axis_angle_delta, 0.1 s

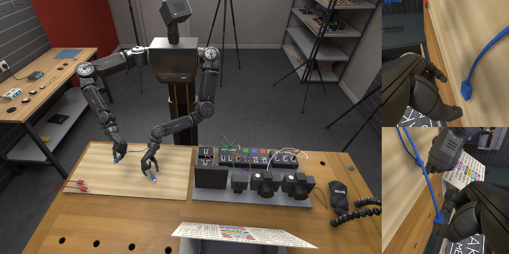R 622 -221 143, 77 -11 -63, 15 99 1, 7, tips 14 25 104, 14 52 105, 6 37 53, -9 35 47, -18 35 42. L 629 -71 47, 65 39 -65, -51 86 0, 30, tips 12 -10 105, 13 -69 105, 5 -37 62, -8 -34 55, -18 -33 49. Base. Camera 1230 216 925, -73 -9 -68, -9 100 -4

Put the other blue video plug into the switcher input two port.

right position: 0.0 0.0 0.0; gripper: 0.0; thumb: 0.2 1.9 -0.7; index: 0.2 -1.8 -0.7; middle: 0.0 0.0 0.0; ring: 0.0 0.0 0.0; little: 0.0 0.0 0.0
left position: 0.0 0.0 0.0; rotation: 0.15 -0.18 0.97 1.0; gripper: 3.0; thumb: 0.0 0.0 0.0; index: 0.0 0.0 0.0; ring: 0.0 0.0 0.0; little: 0.0 0.0 0.0
base: 0.0 0.0 0.0
